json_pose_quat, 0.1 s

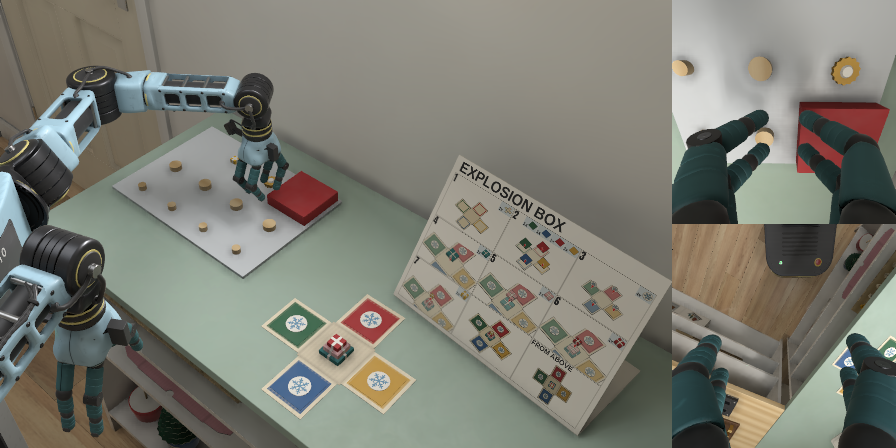R 333 -101 294, 0 0 -100, 0 100 0, 112, tips 19 -66 131, 19 66 131, -19 66 131, -19 -66 131. L 354 556 80, 1 -1 -100, 50 87 0, 27, tips 18 22 131, 19 -22 131, -19 -22 131, -19 22 131. Base. Camera 738 -625 1121, -14 72 -68, 98 19 0
{"right": {"position": [0.333, -0.101, 0.294], "rotation": [0.002, 0.000, -1.000, 0.000], "gripper": 0.112, "thumb": [0.019, -0.066, 0.131], "index": [0.019, 0.066, 0.131], "middle": [-0.019, 0.066, 0.131], "ring": [-0.019, -0.066, 0.131]}, "left": {"position": [0.354, 0.556, 0.080], "rotation": [0.007, 0.259, 0.966, -0.003], "gripper": 0.027, "thumb": [0.018, 0.022, 0.131], "index": [0.019, -0.022, 0.131], "middle": [-0.019, -0.022, 0.131], "ring": [-0.019, 0.022, 0.131]}, "base": [0.000, 0.000, 0.000]}

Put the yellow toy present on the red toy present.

{"left": {"position": [0.316, 0.616, 0.079], "rotation": [0.000, 0.263, 0.965, 0.000], "gripper": 0.028}}
